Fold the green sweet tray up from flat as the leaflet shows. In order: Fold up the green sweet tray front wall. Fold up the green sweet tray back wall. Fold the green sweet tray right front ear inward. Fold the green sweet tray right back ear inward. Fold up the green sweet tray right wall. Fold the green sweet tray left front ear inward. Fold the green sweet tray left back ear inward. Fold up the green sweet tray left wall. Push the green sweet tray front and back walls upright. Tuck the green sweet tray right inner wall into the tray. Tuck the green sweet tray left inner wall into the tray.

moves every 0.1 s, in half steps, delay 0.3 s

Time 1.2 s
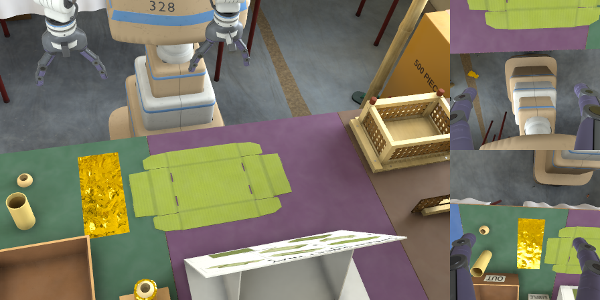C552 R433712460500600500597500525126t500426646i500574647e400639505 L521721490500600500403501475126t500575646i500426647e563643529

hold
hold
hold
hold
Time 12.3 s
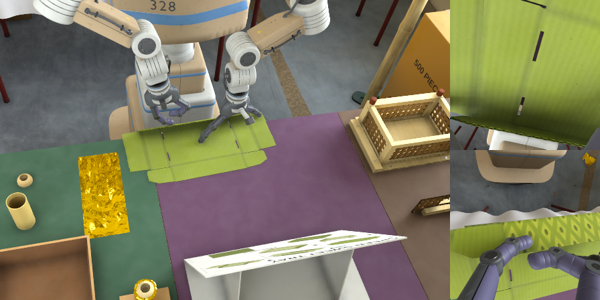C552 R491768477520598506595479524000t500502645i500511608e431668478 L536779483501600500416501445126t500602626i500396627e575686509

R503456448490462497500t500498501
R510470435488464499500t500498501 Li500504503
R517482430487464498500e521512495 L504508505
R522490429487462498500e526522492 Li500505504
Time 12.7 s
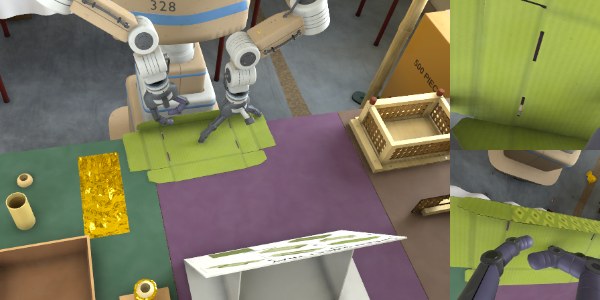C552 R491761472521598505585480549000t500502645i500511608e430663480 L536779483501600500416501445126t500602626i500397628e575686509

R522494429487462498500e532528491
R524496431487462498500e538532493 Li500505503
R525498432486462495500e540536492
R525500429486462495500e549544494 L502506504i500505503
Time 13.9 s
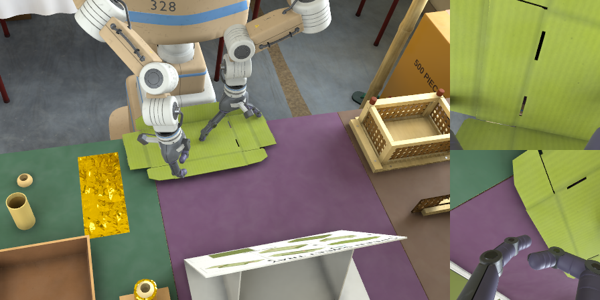C552 R503762431525597499520495598000t500500646i500511608e451680479 L536779483506599486416497446126t500601626i500399629e576685510

R492532538 Lt500500501i500502502
R494518525
hold
L502504501499500502500t500499500
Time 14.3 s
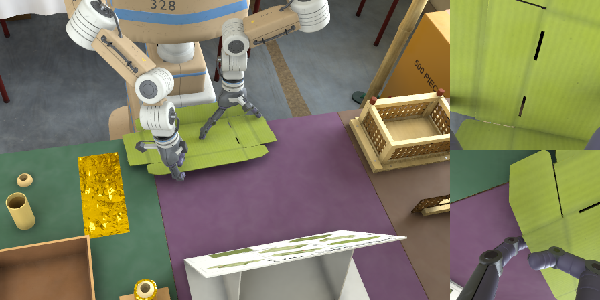C552 R501771436527596498511499599000t500500646i500511608e445684476 L536778483508597476416494446126t500601626i500398629e575684510

Lt500499500
L503504500502500501500t500499500
L503504500514500505500t500501500i500504503
Rt500501499 L503506500526500509500t500501500
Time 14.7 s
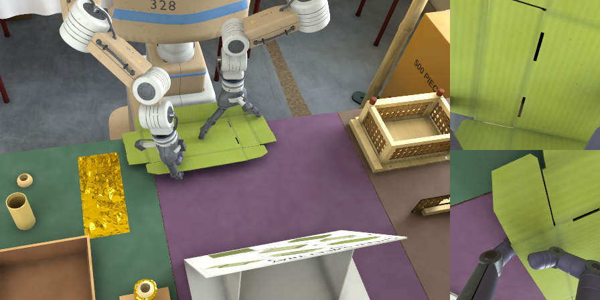C552 R501774439527596498511499599000t500499647i500511608e442685475 L536779483508597476416494446126t500601626i500397628e575684510

R500492507 L503508500533500509500
R499484512 L501508498533500509500
R497476515t500503499 L500510500521498505500
R496470519 L500512500510498500500
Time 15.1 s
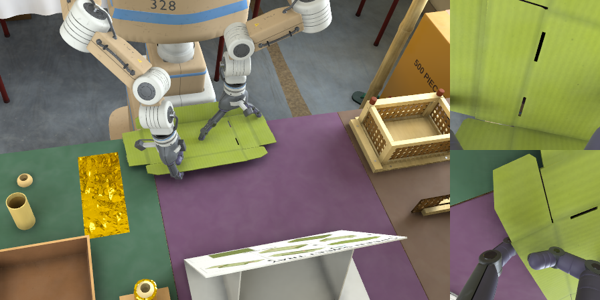C552 R501774439527596498511499599000t500499646i500511608e442685475 L536779483504599488416497446126t500602626i500398629e576685510

R493468527 Lt500499501
R491470536t500504498
R490478540
R489484542t500506497
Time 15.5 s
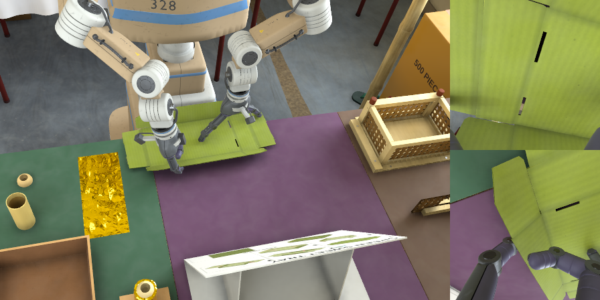C552 R500769442527596498511499599000t500498647i500511608e440682475 L536779483500600500416499446126t500602626i500398629e577686510

R488494543t500507497 Lt500498501i500502502
R488500543
R490508537t500507496
R492510531 Li500504503
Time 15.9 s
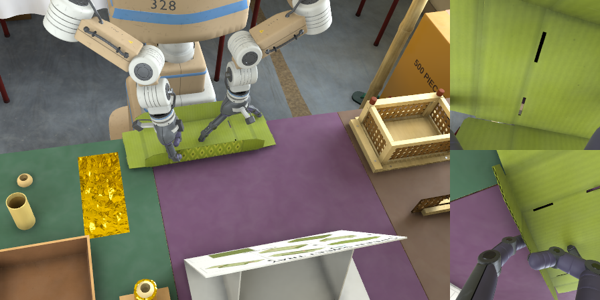C552 R498766449527596497511500599000t500497647i500511608e434678475 L536779483500600500416500446126t500602626i500398628e577686510

R495512524t500505497
R496506519502498501500
R491484518501490508500 Li500504503
R481462519501480516500e521456515
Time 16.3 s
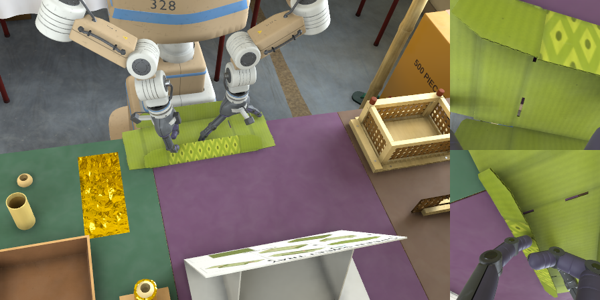C552 R496767455527596497511500599000t500501646i500511608e430677474 L536779483500600500416500446126t500601626i500397628e576686509

R467456518499476519500e514450518 Li500505503
R452462514497474520500t500499501 Lt500500501
R443474513497474520500t500496502 Li500504503
R441480513499474522500t500496502 L502510501500498500500
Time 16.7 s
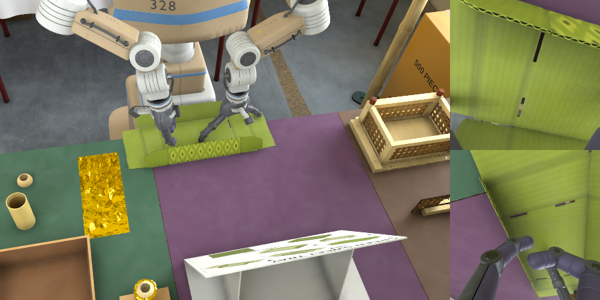C552 R494763459521598499502500600000t500504644i500511608e431674476 L536779483501600500416501446126t500601626i500397628e576686509

R445484514499476522500
R457486511499478519500
R474492508499484512500 Lt500498501
hold
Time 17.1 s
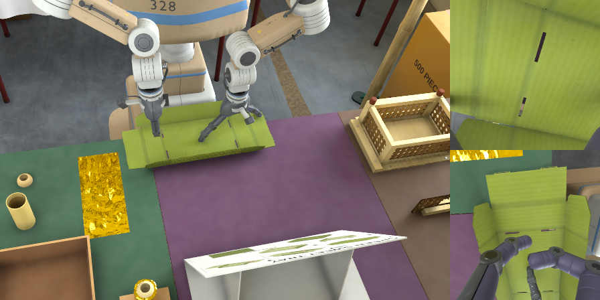C552 R482758461507600500484501599000t500501646i500511608e430666479 L536779483501600501416501446126t500603626i500398629e576686509

hold
Lt500498501
Rt500499501i500500501
Rt500484505i500506513
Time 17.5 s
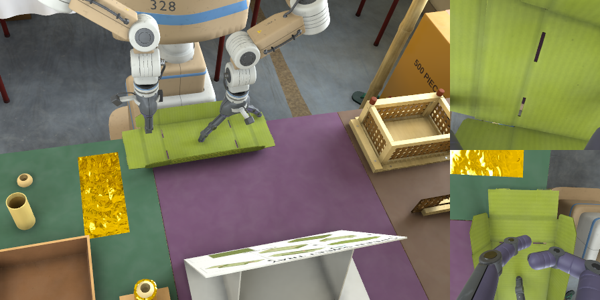C552 R477757462500600500475500597000t500500646i500511608e430663480 L536779483501600500416501446126t500602626i500398628e575686509

Rt500449505i500533531 Lt500499501
Rt500422493i500570527
Rt500425479i500579506
Rt500453479
Rt500475483i500528487
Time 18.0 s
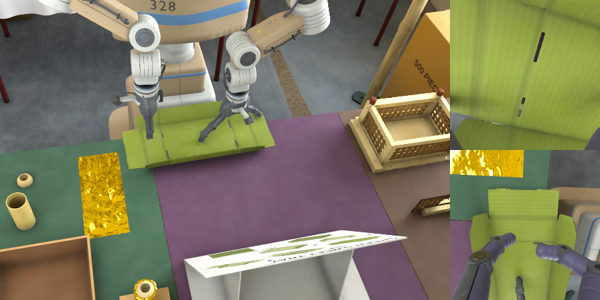C552 R477757462500600500475500597048t500465653i500530633e430663480 L536779483501600500416501446126t500601626i500397628e576686509

hold
hold
R497518510491502498500 L504508498500502500500
R495540516482502497500 L505508496500506500500
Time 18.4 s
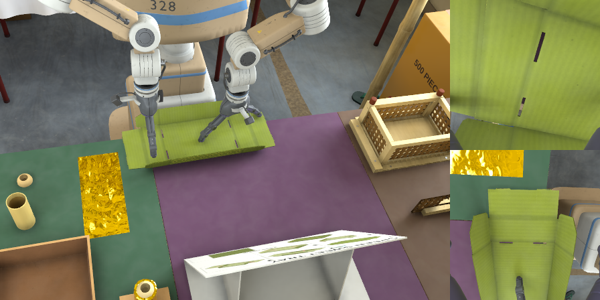C552 R477757462500600500475500597126t500401629i500600630e430663480 L536779483501600500416501446126t500602626i500397628e576686509

R495552514479502495500
R498552506484502495500
R503538490500502500500
R507520478516500505500
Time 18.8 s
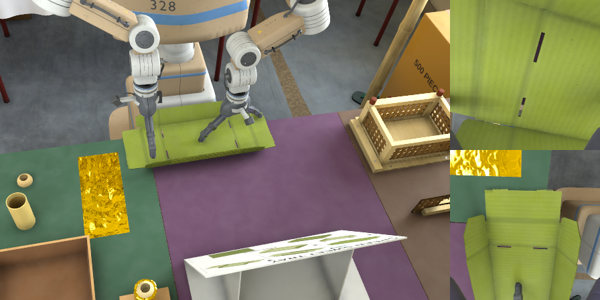C552 R476763464502600492476508597126t500398626i500603629e429664479 L536779483501600501415501448126t500602626i500397628e576686509

R505510479525500506500
R503510492525500506500
R503506500516500505500
hold
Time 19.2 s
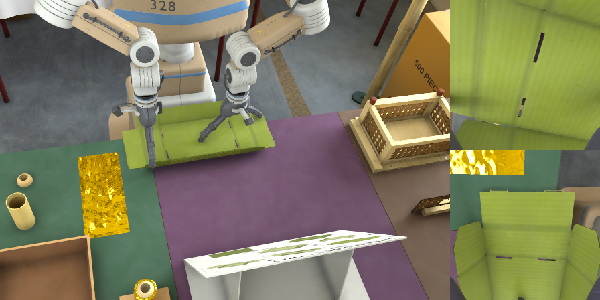C552 R477770461501600495477505597126t500398626i500603628e431670477 L536779483501600501415501448126t500602626i500397628e576686509

hold
hold
R499496504497500498500t500512510i500486508
R500494507
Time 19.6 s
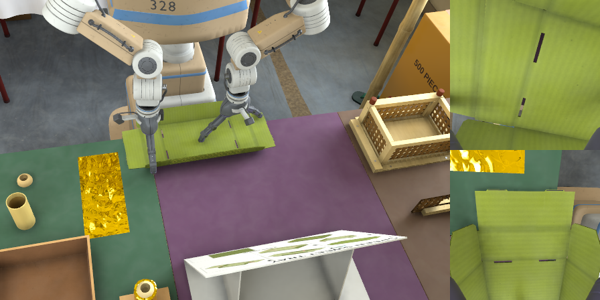C552 R477771461498600505477494597126t500398626i500603628e435673476 L536779483501600501415501448126t500602626i500397628e576686509

R500492507496500499500t500512509i500502498 Li500505503
R500492507496500499500t500503502i500502499
R500494510494500498500t500503501i500495503 Li500505503
R500494510494500498500t500505503i500486509 Li500504503
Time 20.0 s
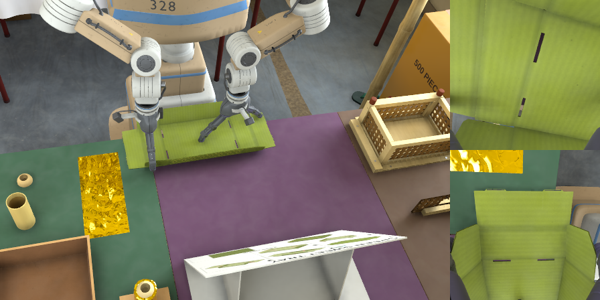C552 R477771461499600504477496597126t500408635i500593634e433673476 L536779483501600501415501448126t500602626i500397628e576686509

Rt500508504i500484509
Ri500489506
Rt500510505i500489504 Li500504503
Ri500493503
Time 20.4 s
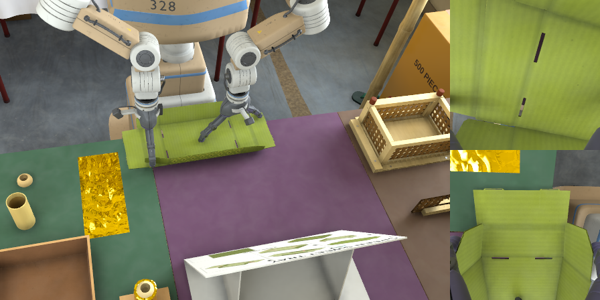C552 R477770463500600500477500597126t500414638i500589637e432671477 L536779483501600501415501448126t500602626i500398629e575686509

R509498504i500495502 Li500504503
R517498507t500512506i500486507
R521498508t500515507i500484508
R522498507t500514506i500485507
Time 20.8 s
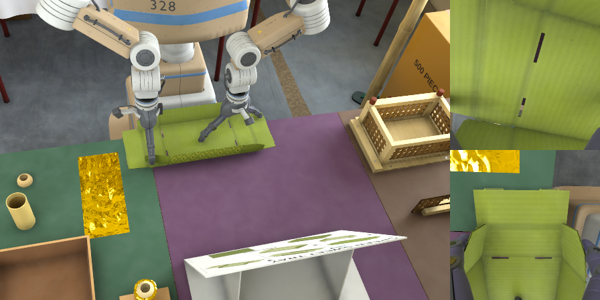C552 R477770463500600500477500597126t500423643i500578642e432671477 L536779483501600501415501448126t500602626i500398629e576686509

R522500507t500509502i500488504
R522500507t500506500i500490503
R522498507t500504499
R522498507t500504499i500494500
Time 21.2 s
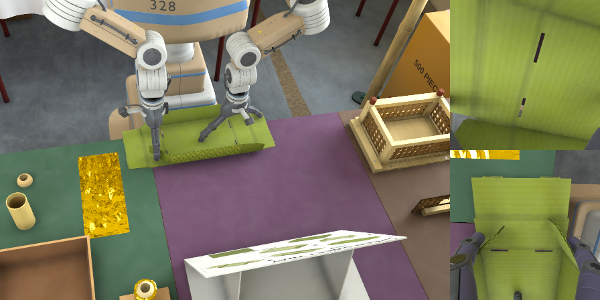C552 R481770464500600500477500597109t500438650i500564649e435672477 L536779483501600501415501448126t500602626i500398628e576686509

R522498507t500504499i500491500e525498506 Lt500498502
R521498508t500504499i500491499
R521498505t500505499i500492499
R520498507t500506499i500493498
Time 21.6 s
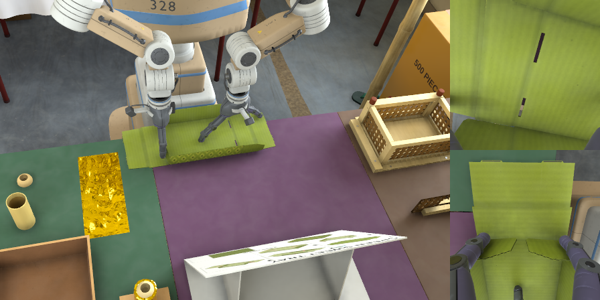C552 R485770465500600500476500597094t500445649i500555651e439672477 L536779483501600501415501448126t500602626i500398628e576686509

R520498507t500507499i500493498
R521498508t500509498i500492497
R522498507t500511498i500490497
R521498505t500514498i500487497
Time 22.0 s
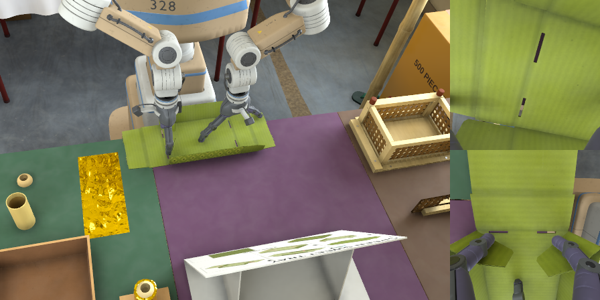C552 R489770466500600500476500597076t500451648i500544649e443672478 L536779483501600501415501448126t500602626i500398628e575686509

R512498504t500515498i500485497
Rt500507499i500492498
Rt500499500i500499500
Rt500495501i500506501 Lt500497502
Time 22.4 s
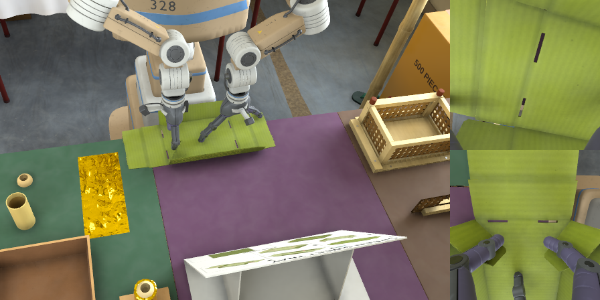C552 R494770467500600500477500597048t500467645i500530646e447673479 L536779483501600501415501448126t500602626i500398628e575686509

Rt500495501i500507501
Rt500496501i500507501
Ri500505501
Rt500497500 Li500504503
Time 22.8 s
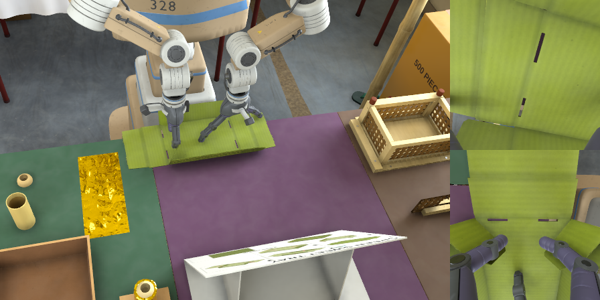C552 R494770467500600500477500597041t500469645i500527645e447673479 L536779483501600501415501448126t500602626i500398628e575686509

Ri500503500
R491498498
R467498491t500497500i500504500
R445496484t500496500i500505500
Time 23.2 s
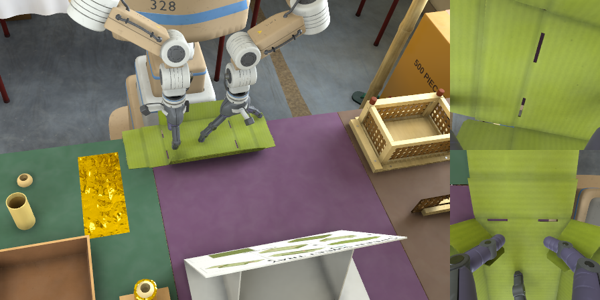C552 R494770467500600500477500597052t500465646i500533646e447673479 L536779483501600501415501448126t500601626i500398628e575686509

R435494480t500496500i500506500
R433494483496504499500
R426494493486512492500
R425492504476520485500 Lt500498502
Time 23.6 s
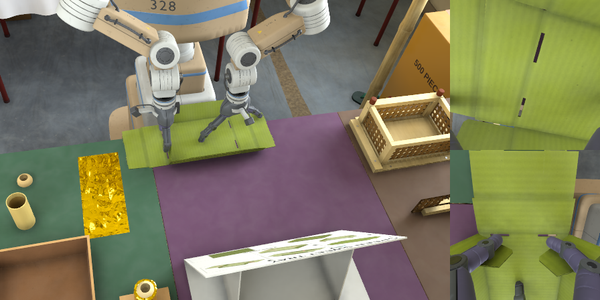C552 R486770464500600500477500597060t500461646i500537646e442672478 L536779483501600501415501448126t500601626i500398628e575686509

R423490513474522481500e395488507
R428494524473524480500
R436500540474524481500
R454512546479520485500
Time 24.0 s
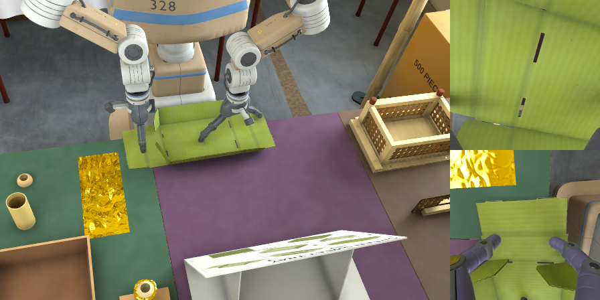C552 R473769462506599491484510598065t500460646i500540646e424670476 L536779483501600501415501448126t500601626i500398628e576686509

R474532533486510492500e475548489
R494542505e489556485
R506532472
R512504459500500500500
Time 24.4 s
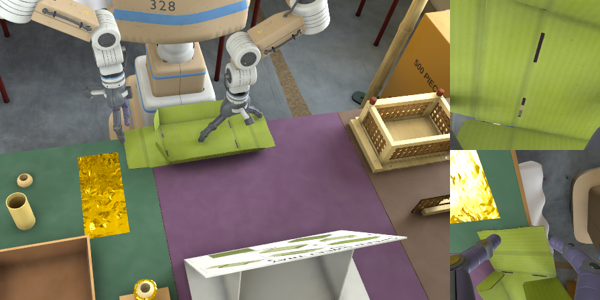C552 R459770469517594470504530595065t500460646i500541646e407670478 L536779483501600501415501448126t500602626i500398628e576686510

R512468474
R514440495
R524418505i500499501
R539414511
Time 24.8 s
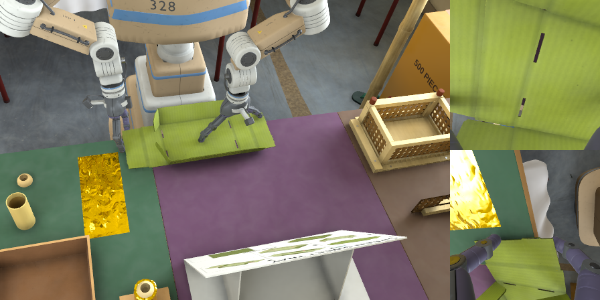C552 R460775464517594469504530595065t500460646i500541646e406679476 L536779483501600501415501448126t500602626i500398628e576686509

R555420516e550434517
R567432520i500497500
R578448522 Lt500497502
R582468523
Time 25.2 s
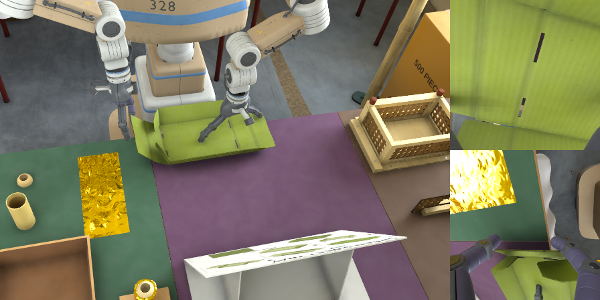C552 R466759465517593469504531595066t500459646i500542647e408668479 L536779483501600501415501448126t500602626i500398628e576686510

R579486524
R567500520
R555508516
R541496512
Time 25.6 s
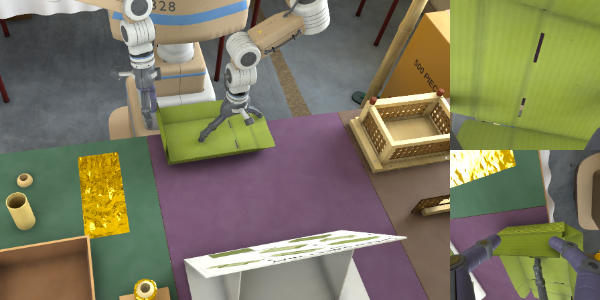C552 R481750469516594469504531595064t500459646i500540647e422659482 L536779483501600501415501448126t500601626i500398628e576686509

R524462508
R519452501503502500500
R530490492511508495500i500501499
R544538488518512496500e529536484
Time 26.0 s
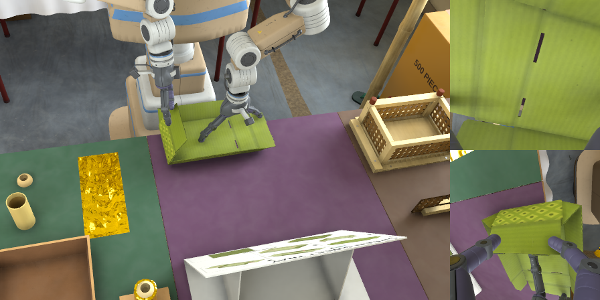C552 R491750472516594469504531595063t500459646i500539647e435659482 L536779483501600501415501448126t500601626i500398628e576686509

R546562484521514495500i500501500e535552479 Lt500498502
R537568487521516495500e528556479
R523574492519516494500
R512574497520514493500
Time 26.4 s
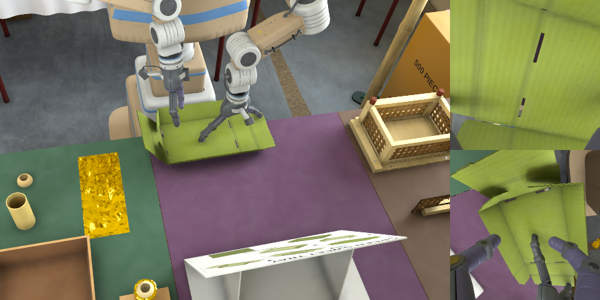C552 R498751470516596477510522597064t500459646i500540646e437660483 L536779483501600501415501448126t500601626i500398628e575686509

R504566498520514493500
R500556497516514495500
R497542500510508497500
R500528503 L503492500
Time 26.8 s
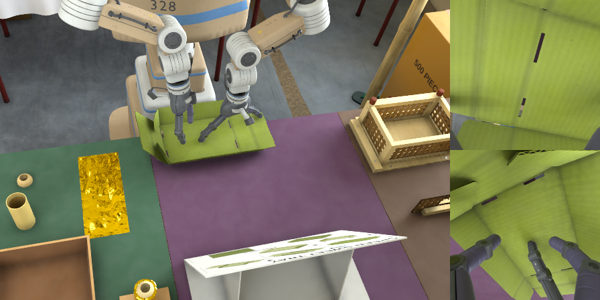C552 R503766469518598490521506597065t500459646i500540647e442672478 L536779483501600501415501448126t500602626i500398628e575686509

L503452500e498462506
R499506502 L503424500500498500500i500503503e499436512
Rt500499501 L505426504500484500500t500501499i500498499e503446512
Ri500501501 L509448504500472500500i500497498e507466510
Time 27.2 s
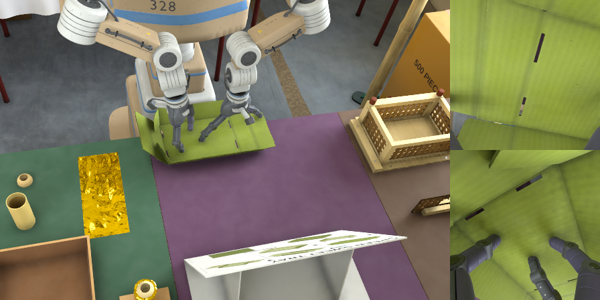C552 R503774469520598495526499597064t500459645i500540646e441680476 L536778483501600501415501448126t500600627i500400630e576686510

L512460504500468500500i500497498e509470512
L516464499500468500500t500501499e506468512
L516466495500468500500
L520470490500468500500
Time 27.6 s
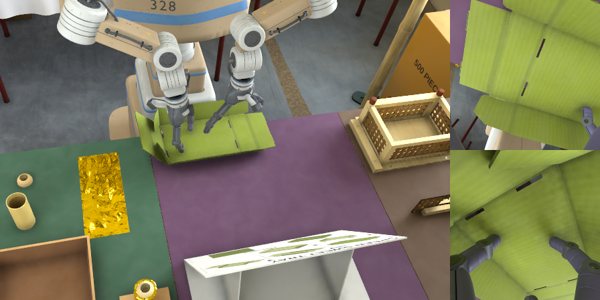C552 R503774469520598495526500597064t500460646i500540646e441680476 L538765483501600500422501437126t500601627i500399630e577675512

Rt500498501i500501502 L525474486500466500500e508484509
L523480485499472502500e504482508
L513488492500484500500
Rt500498500
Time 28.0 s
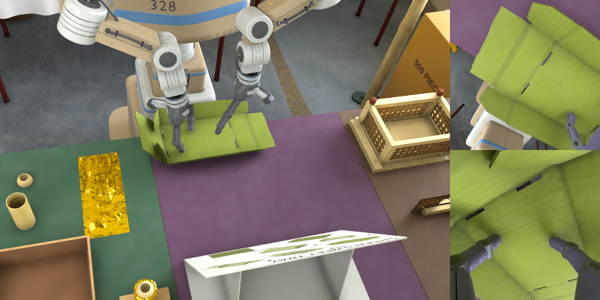C552 R503774469520598495526500597064t500460646i500540646e441680476 L541759481500600500439501421126t500601626i500397629e579670514

L499500502500500500500
Ri500502501
Rt500498500 L499498502499496502500
L499500502497480500500
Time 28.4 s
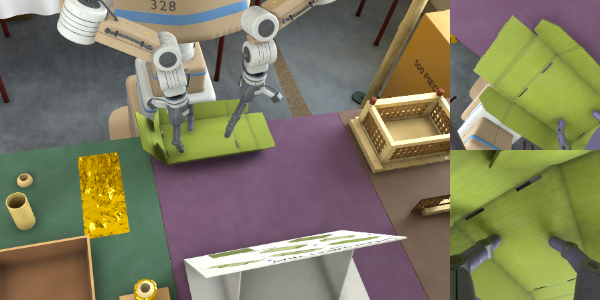C552 R503774469520598495526499597064t500459646i500540647e441680476 L544757479500600500447500415126t500601626i500397629e580668515

L499502502494468501500
L499504502493462500500
Ri500503501 L498502503492462501500
Rt500497500 L498502506492462501500
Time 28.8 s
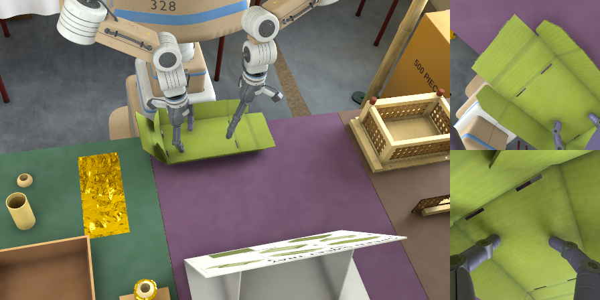C552 R503774469520598495526499597064t500459646i500540647e441680476 L544757479500600499452499412126t500601626i500397629e580668515

L500504507492462501500
L503508510494462501500
L506512512494462501500e507506500
L511516513493462500500e505496504
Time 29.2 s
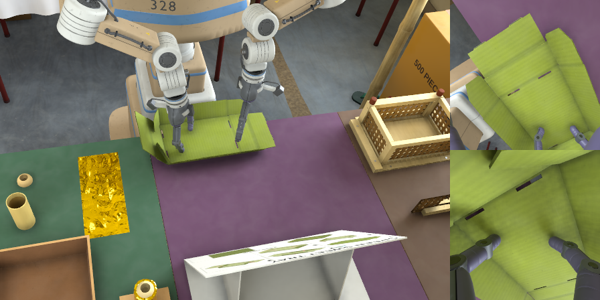C552 R503774469520598496526499597065t500459646i500540647e441680476 L543758479500600493481493402126t500601626i500397629e583670516

Ri500504500 L516520512492462501500e509500504
L522524511493462502500
Rt500498501 L523528509494468501500
Rt500498501i500504501 L514528505497482500500
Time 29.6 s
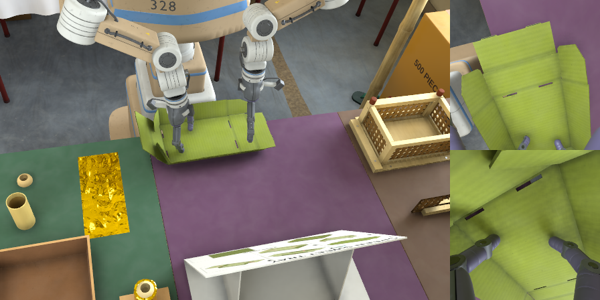C552 R503774469520598496526499597065t500458646i500540647e440680476 L545762481502599489508488401126t500601626i500397629e584671516

L505522496503496500500
L506516482513500502500
L508512476522500507500
Rt500498500 L505512484526500509500i500501500
